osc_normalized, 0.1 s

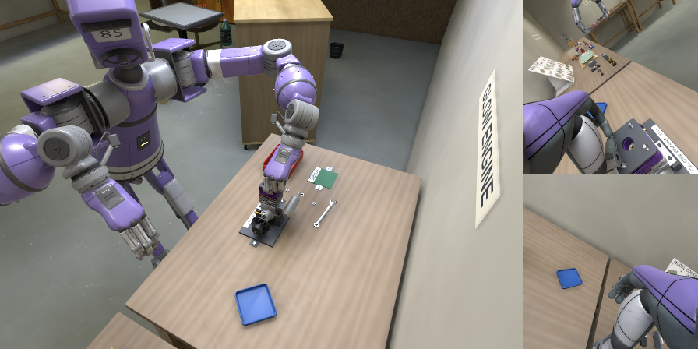R 428 -273 262, 0 0 -100, 100 -1 0, 69, tips 15 5 125, 21 89 125, 4 89 126, -12 89 122. L 516 93 159, 1 1 -100, -10 100 1, 0, tips 18 -36 106, 18 -56 109, 6 -45 63, -10 -43 56. Base. Camera 876 -425 796, -46 58 -68, 79 61 -1

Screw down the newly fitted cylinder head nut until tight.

[0.000, 0.000, 0.000, 0.000, 0.000, 0.000, -0.44, 0.000, 0.000, 0.000, 0.000, 0.000, 0.000, 0.000, 0.000, 0.000, 0.000, 0.000, 0.000, -0.003, -0.004, 0.000, -0.004, 0.001, -0.326, 1.00, 0.000, 0.000, 0.000, 0.000, 0.000, 0.000, 0.000, 0.000, 0.000, 0.000, 0.000, 0.000, 0.000, 0.000, 0.000]
